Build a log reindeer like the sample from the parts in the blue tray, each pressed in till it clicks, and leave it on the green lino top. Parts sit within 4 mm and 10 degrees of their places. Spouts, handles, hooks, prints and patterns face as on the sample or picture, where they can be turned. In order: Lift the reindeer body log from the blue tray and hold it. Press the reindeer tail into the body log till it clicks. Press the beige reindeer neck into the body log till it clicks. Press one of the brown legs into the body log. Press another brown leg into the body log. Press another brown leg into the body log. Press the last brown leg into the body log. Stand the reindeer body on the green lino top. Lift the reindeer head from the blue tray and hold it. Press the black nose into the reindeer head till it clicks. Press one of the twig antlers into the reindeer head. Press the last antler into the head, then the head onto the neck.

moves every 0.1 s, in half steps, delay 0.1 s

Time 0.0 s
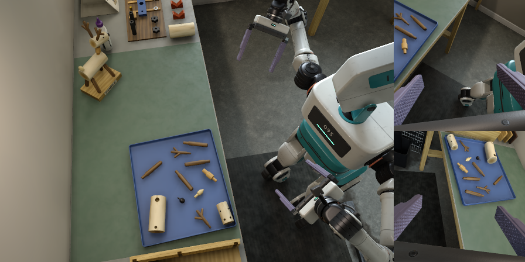C563 R551754450465567435407468517128e605768528 L575757338477568570570462560128e641764273

hold
R498500500
R492502496
R482506487500498498500e478500499
R471510479498498498500e462502497
R461512469498496498500e448502494
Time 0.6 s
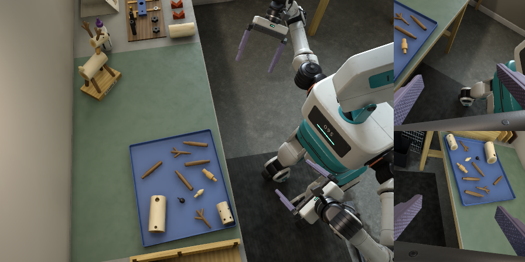C563 R549755448467568434406469516128e600768528 L575757338477568570570462560128e641764273

R454516458498494498500e434502490
R446520448500494498500e425502485
R442524434500494498500e415498477
R443528422502492498500e411498471
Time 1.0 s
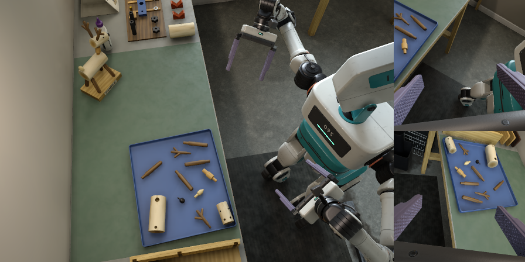C563 R538758438471568432405471512128e584768525 L575757338477568570570462560128e641764273

R447532410504492500500e407496460
R452536398504490502500e406496452
R460538390506490504500e408494442
R470540385508488506500e414490437
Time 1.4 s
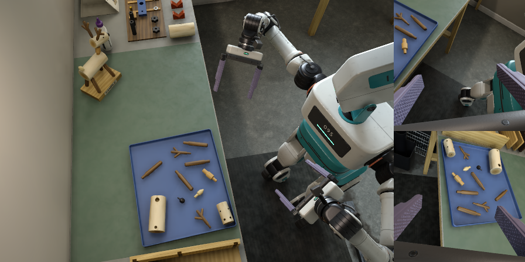C563 R528765421475570432404471505128e568768517 L575757338477568570570462560128e641764273

R482542383508486508500e421486429
R492542384508486510500e431484429
R500540390508488512500e439484428
R508536398508488512500e447484428
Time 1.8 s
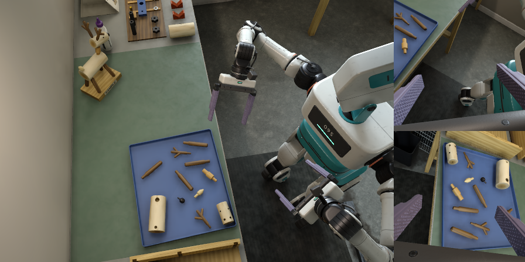C563 R524775392479573435406466492128e547764498 L575757338477568570570462560128e641764273

R513534408506486512500e457486430
R517532421504488512500e466490439
R518526435504490510500e476486451
R516520451504490508500
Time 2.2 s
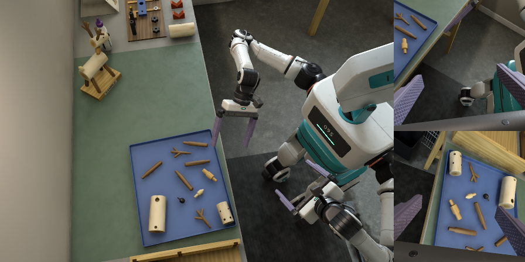C563 R526782375478574437410459483128e540762487 L575757338477568570570462560128e641764273

R511514466502492506500
R507510482
hold
R502500500
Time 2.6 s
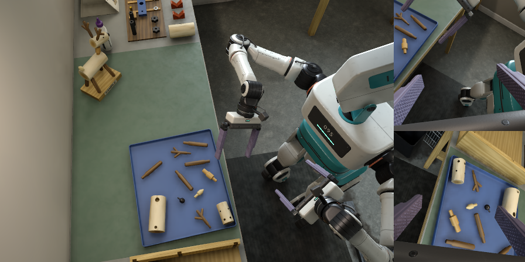C563 R529785367478575437413456477128e537760480 L575757338477568570570462560128e641764273

hold
hold
E502501
E519511
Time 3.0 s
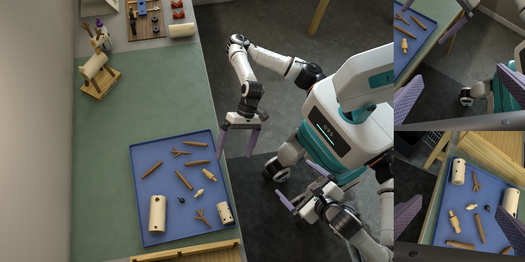C563 R529785367478574437413456477128e537760480 L575757338477568570570462560128e641764273

E547528
E577546
E592556
E586552
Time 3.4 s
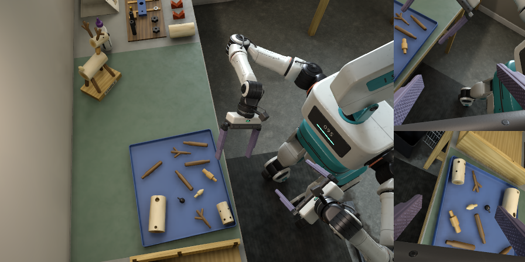C563 R529785367478574437413456477128e537760480 L575757338477568570570462560128e641764273

E560536
hold
hold
hold
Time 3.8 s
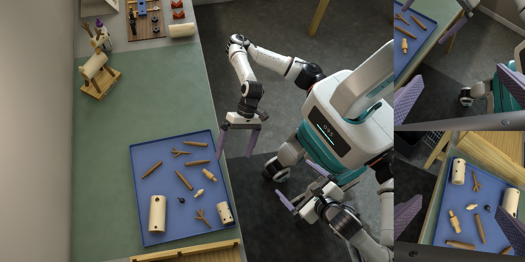C563 R529785367478574437413456477128e537760480 L575757338477568570570462560128e641764273

hold
hold
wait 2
B506500496
B517500488
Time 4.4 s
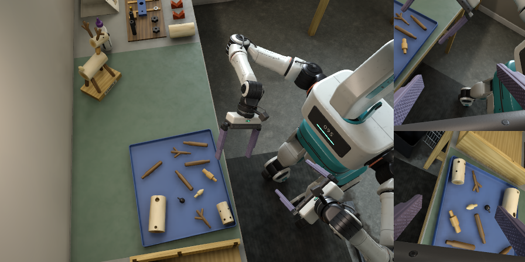C563 R529785367478574437413455478128e537760480 L574757338477568570570462560128e640764273

R497502498 B531499477
B544499468
B553498462
R497502501 B559498458
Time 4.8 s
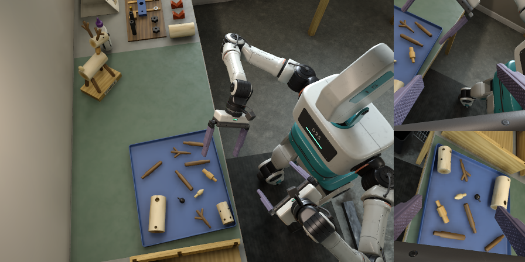C563 R510785370472574439412455485128e528760482 L553757337484568572575462553128e613764266

L497500501 B561498456
B559498456
B554498460
B546498467
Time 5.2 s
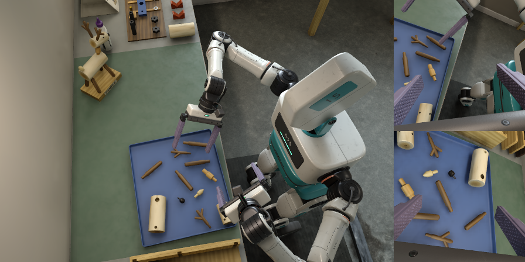C563 R483786377465574443410456497128e516761486 L521757339493568573582461543128e571764261

R502498501 B534499475
B521499484
R504498499 L506498500
L506498499
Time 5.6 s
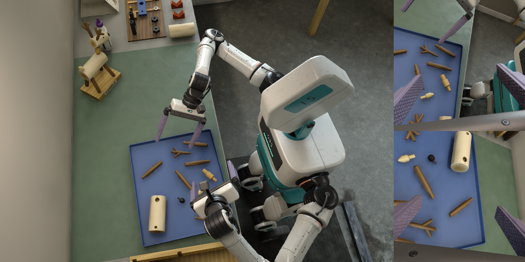C563 R472786382462575445410456502128e512761488 L508757341498568573584461538128e555764261

R504498499
hold
hold
hold
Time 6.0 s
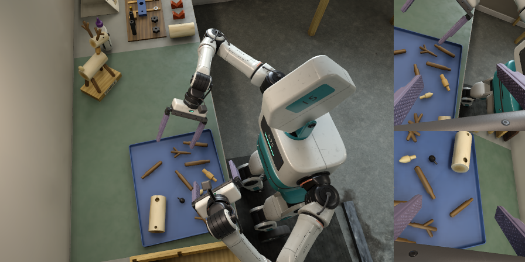C563 R473785381462574445410456502128e512760488 L509757341497568573584462539128e555764260

hold
R490510473496500493460 L487512495502490499500
R476522445492498484460 L470526489507480496500
R467530422489498477460 L459538482510474494500
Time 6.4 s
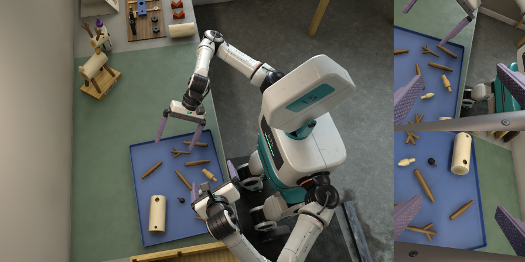C563 R472787378465575443409459502128e510761487 L507759341494567574581460543128e556764260

R464534411488498474500 L453544480512470493500
R465538407486496474500 L451544480512468493500
R465542405485496476500 L450544478512466493500
R467546408487498478461 L448546477512464493500
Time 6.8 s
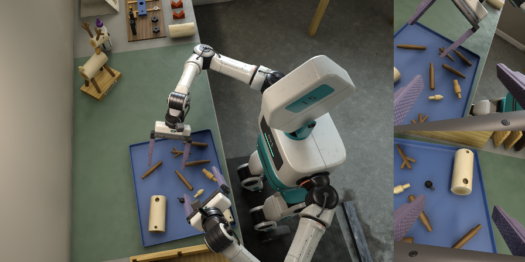C563 R463796356484574435402481502096e499767467 L496769336478560577566451557128e564773255

R470550410487498478500 L450546478512466493500
R473550415486496482500 L451544480512468493500
R475550424487496485500 L455542481512470495500
R480540440489498487500 L465532483509476496500
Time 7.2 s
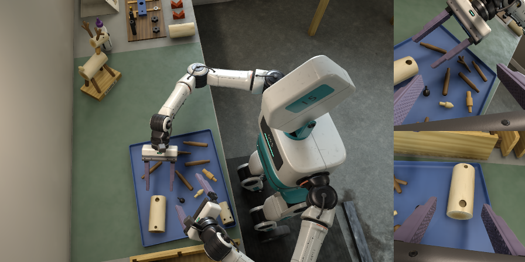C563 R457807337497570428400496500079e495776450 L485779331463555575547442566128e570778252

R486528457492500492500 L476522488505482497500
R491514477 L487512495502490499500
R498502493498500500500 L496504499
R500500500
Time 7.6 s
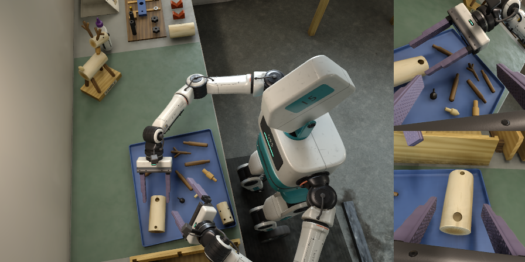C563 R456810331500567426400500500079e495779444 L482782330457553573541439568128e572779252

hold
R498504500
R499518487
R500534475
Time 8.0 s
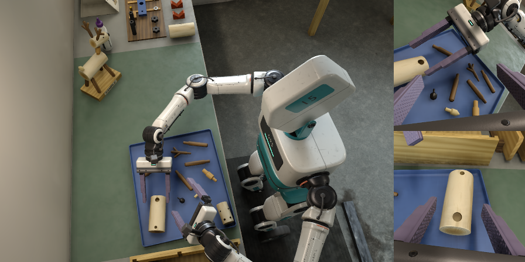C563 R455811331500567425400500500079e495779444 L482782330457553573541439568128e572779252

R501538471500500502500
R500536473
R501534478
R499532477
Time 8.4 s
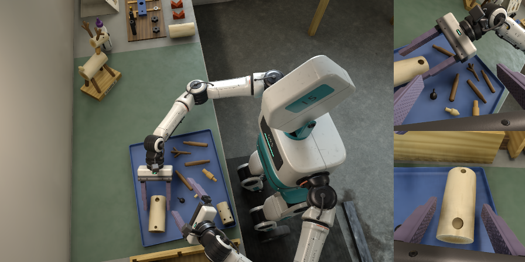C563 R456819325500567425400500500079e495783439 L482782330457553573541440568128e572779252

R499530479
R500526482
R501516488
R499508494
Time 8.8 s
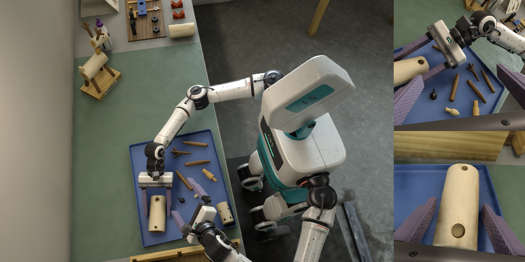C563 R456826321500567425400500500079e496786434 L482782330457553573541439568128e572779252

hold
hold
R500500500500500500460
R500500500500500500460
R500500500500500500460
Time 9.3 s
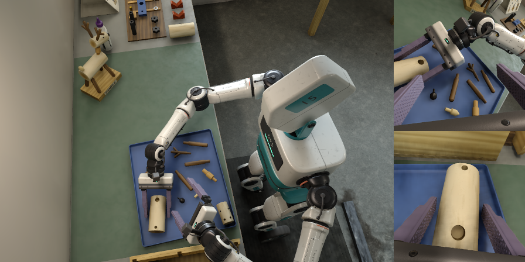C563 R455826320500567425400500500074e496786434 L482782330457553573541439568128e572779252

R500500500500500500460
R500500500500500500490
R500500500500500500490
R500500500500500500490
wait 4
R501474506
R501446513500502500500 L498502500500498498500
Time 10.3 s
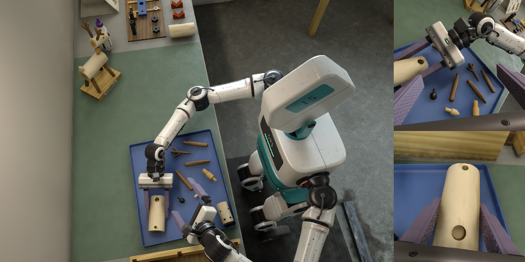C563 R455826321500567426400500500062e496785434 L482782330457553573541439568128e572779252

R503428513495508495500 L497504497505492497500
R507434512490516491500 L493510494510484494500
R506450508484524488500 L490516491515476489500
R507466506483528486500e501494548 L486518490517472488460
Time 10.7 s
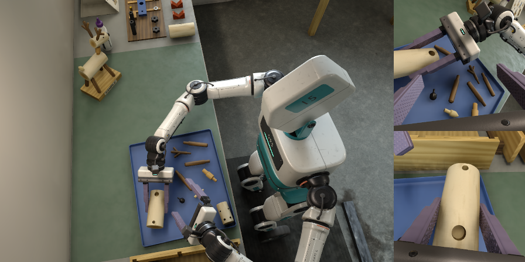C563 R456812323496563423400504509062e495781442 L480784329453551572533435568128e575780250

R509474504481528483500 L484518490517470488460
R509474504481528485500 L484516490517470490460
R509476504483528486500 L482516491517468490500
R509476504483526486500 L480516491515468489460
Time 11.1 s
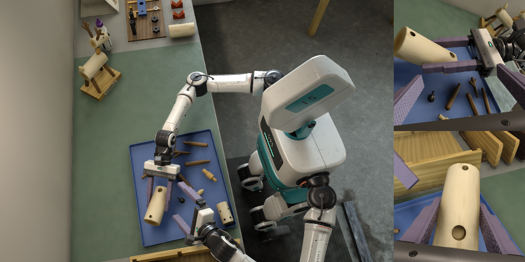C563 R458806324485553417406518529062e496780451 L477788327442547566511424564109e580781249

R509476504481526483500 L479514493515468489479
R509478506481528483500 L477510492515468489500
R509480506483526486500 L479510495513472489500
R507480504485524486500 L481508495513474491500
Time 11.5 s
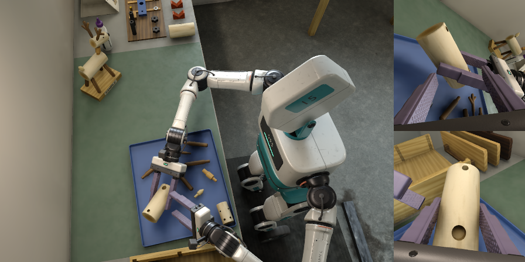C563 R460802326473545415416533544062e497781456 L472791325431545556490417555077e580780249

R503484503488518489500 L486508497510478494500
R504488501491512494500 L490504498507486496500
R504494501497506497500 L496502499503492497500
hold
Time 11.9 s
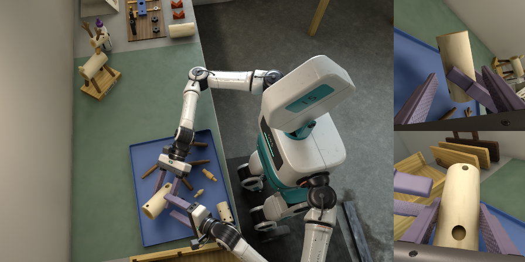C563 R461799326465540415424542550062e497784456 L469792324426545549479414547077e579781249

R500498500 L500500500500500500500
hold
hold
R500500500498502500500 L485508511e485500504
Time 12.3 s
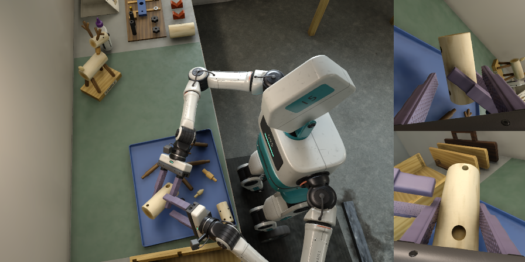C563 R461799326465540415424542551062e497784456 L469792324425545549479414547077e579781249

L471518520e466506512
R500500500500500500500 L466520523e461510515
L469520519500498500500e466510514
L471516518500498500500
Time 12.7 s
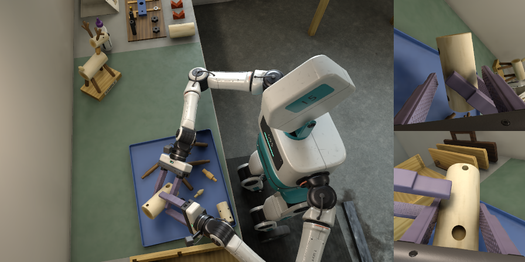C563 R461799326465540415425542551062e497784456 L463796328426546549479414547077e571782252

L475516517500500500460
L483510510500500500460
L493504504500500500460
L498500501500500500460
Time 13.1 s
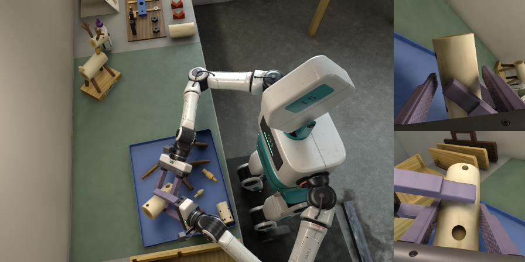C563 R461799326465540415425542551062e497784456 L459798331426546549478414547069e568784254

L498502501500500500490
L498502501500500500490
L500500502500500500490
L500500500
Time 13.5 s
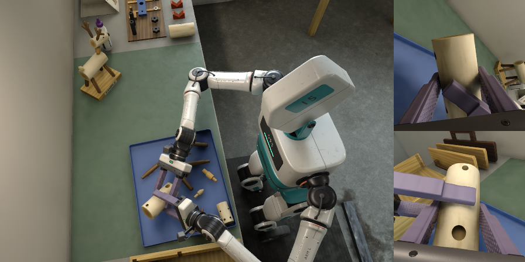C563 R461799326465540415425542551062e497784456 L458798331426546549478414547062e567784254

hold
hold
hold
hold
R502498500500500500512
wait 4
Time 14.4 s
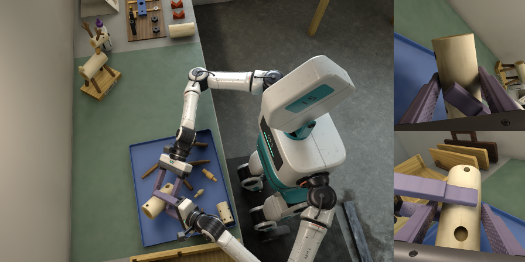C563 R461798326465540415425542551074e497784456 L458799331426546549478415547062e567784254

hold
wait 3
R510488525e504488526
R523478549e510480552
R536480562508500500500 L507500498493504504500
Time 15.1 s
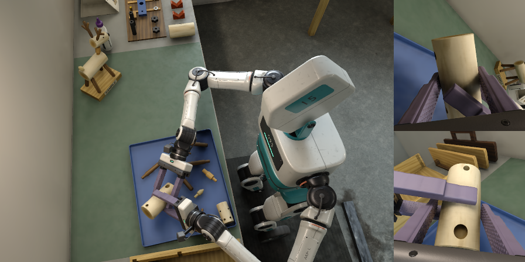C563 R462798328465540415425542551074e497783458 L458799331426546549478414547062e567784254

R547490561519502496500 L514500495484510508500
R554502548528504494500 L519502490476516513500
R556516534532504493460 L520502486472518514500
R554526525534504494460 L522502487471520516500
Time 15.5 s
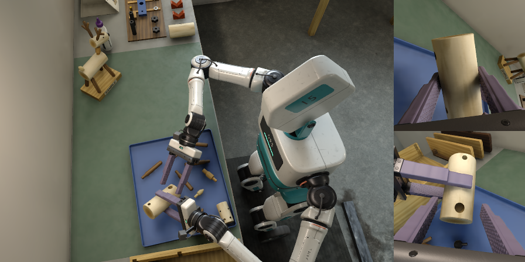C563 R473796342464553423427535559074e499774466 L461799330427547549489421560062e570782252

R553528521536504494460 L522502487471520516500
R553530519536502494500 L522504487472520514500
R554534515536504494500e489454452 L522504487472520514500
R555540511534504494469 L522504487471520516500
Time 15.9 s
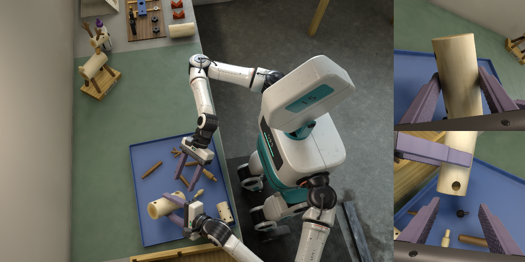C563 R484802346465573441430522568046e497765458 L466800327429550549507435576062e575781251

R555540509534504494500 L522502487471520516500
R552540506532504493500 L521502489472518514500
R548538505531504493500 L519500490474516512500
R538530505524502495500 L514500491481514510500
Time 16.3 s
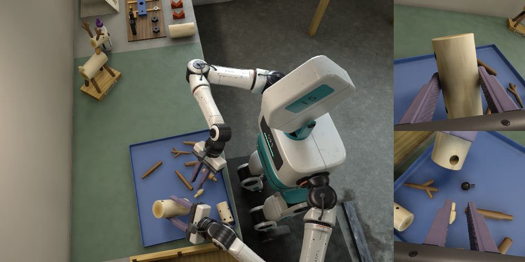C563 R494810348466585459433508573026e496761447 L470801324430552549523452585062e578780249

R526520502517502498500 L510500494488510507500
R514510501509502498500 L505500497493504504500
R504504499502500499500 L502500499
R500500500
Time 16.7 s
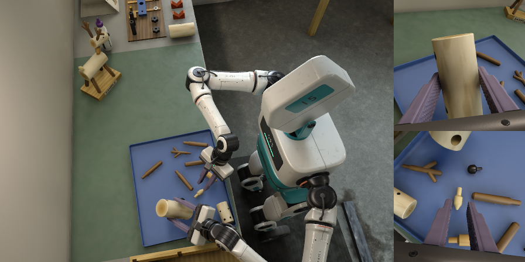C563 R501815348468590472434500575026e496759437 L472801323430553548532463587062e580779249

hold
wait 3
L502498500
hold
hold
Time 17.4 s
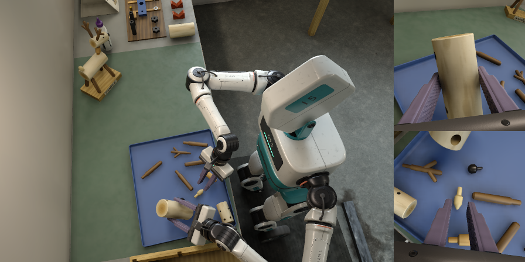C563 R501815348468590472434500575026e496759438 L472801323430553548532463587062e580779249

L500498500
hold
R499512498
R495534495
R492546490
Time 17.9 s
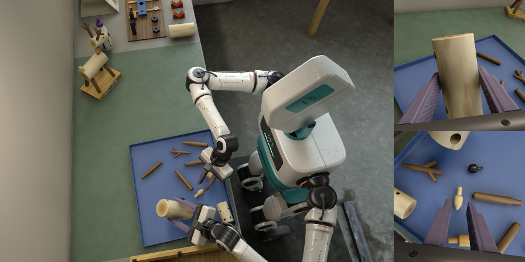C563 R500817348468591472434500575026e496759437 L473801323430553548532463587062e580779249

R490544489
R492540492
R493534494
R495526497
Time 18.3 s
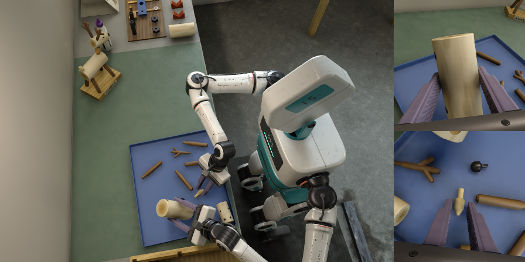C563 R498827346468591472434500575026e495766436 L472801323430553548532463587062e580779249

R497514497
R499506498
hold
R500500500
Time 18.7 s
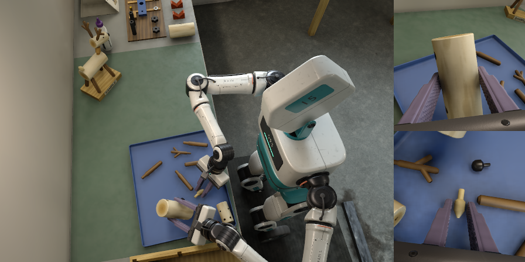C563 R498829345468590472434500575026e495767436 L472801323430553548532463587062e580779249

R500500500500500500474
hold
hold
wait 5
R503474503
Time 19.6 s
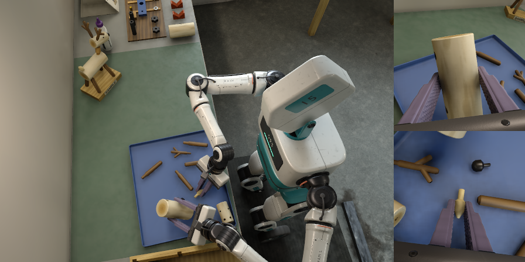C563 R498829345468590472434500575017e495767436 L472801323430553548532463587062e580779249

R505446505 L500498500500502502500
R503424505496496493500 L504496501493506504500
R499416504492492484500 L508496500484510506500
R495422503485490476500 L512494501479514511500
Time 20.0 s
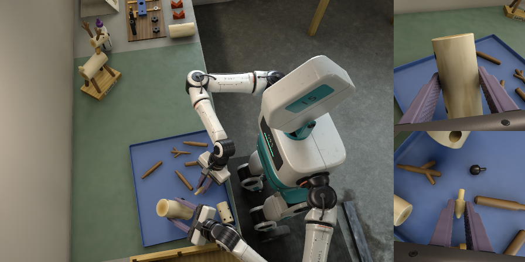C563 R498819346470591470433502574018e495763438 L473801323431553548534466587062e580779249

R494434501482488473500 L515492499474518514500
R492442498482486471500 L517492498472520514500
R488442497482486471500 L516492500472520514500
R488444499480486471500 L515494499474518514500
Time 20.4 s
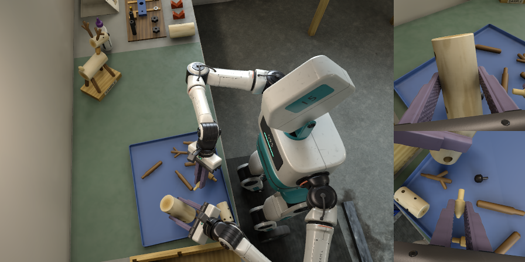C563 R497802346494590456429527565017e495764448 L476799323432556546550489586062e582777248

R487444501480488471500 L515494499474518514500
R485446501482488473500 L515492499474520512500e507486498
R486450499483488475500 L513492497475518510500
R484462496487490478500 L511494498481514510500
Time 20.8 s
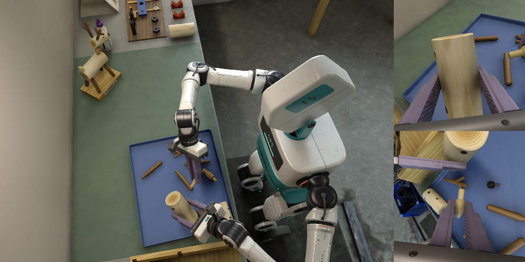C563 R494790346518581445432551553017e495767450 L479798322432559545561511578062e583775248

R486474490492494484500 L508496500486510509500
R484486480496496493500
R484498473 L502496499498502501500
R488502481500500500500 L500498500
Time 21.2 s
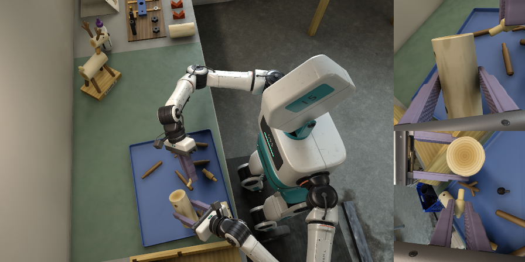C563 R491785344528576441435560546017e495768447 L481797322432559544565521573062e584775248

hold
hold
hold
hold
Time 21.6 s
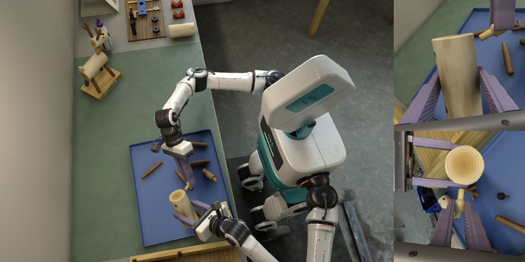C563 R489785342528576441435560546017e495767444 L481797322432559544566521572062e584775248

hold
R499498496
R498498493
R498500493
R497500495
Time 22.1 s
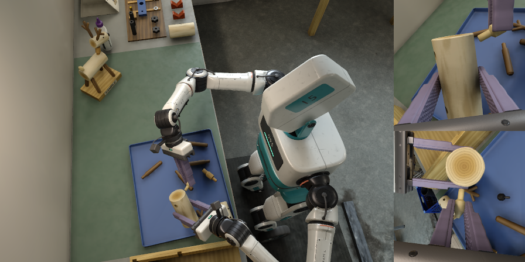C563 R489785341528576441435560546017e495767443 L481797322432559544566521572062e584775248

R495498495
R496498493
R496500491
R494502490
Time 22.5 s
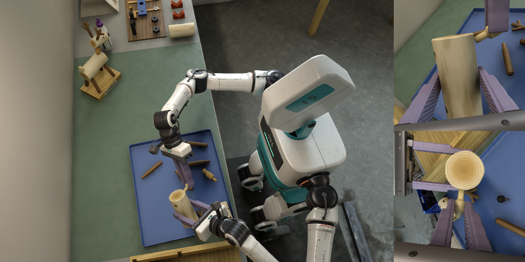C563 R488785340529576441435560546017e495767442 L481797322432559544565521573062e584775248

hold
R499500498
hold
hold
R498500493 L501498502
